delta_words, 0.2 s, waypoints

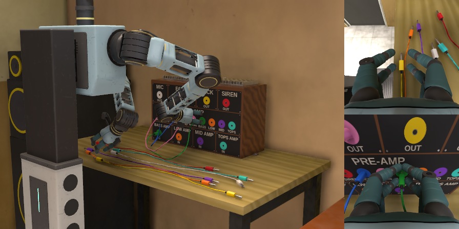R 111 355 1900, 65 23 73, 75 0 -66, 0, tips 18 -6 130, 19 7 130, -19 13 131, -19 -13 131. L -294 447 1753, -57 63 53, 68 0 73, 24, tips 19 20 131, 19 -21 131, -19 -20 131, -19 20 131. Base. Camera 511, 0 18 98, 100 0 0

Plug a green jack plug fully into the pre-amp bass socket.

R left 2 near 2 open 4t500494501i500505501m500497499r500503499 L right 0t500501500m500500500r500500500 B500500500
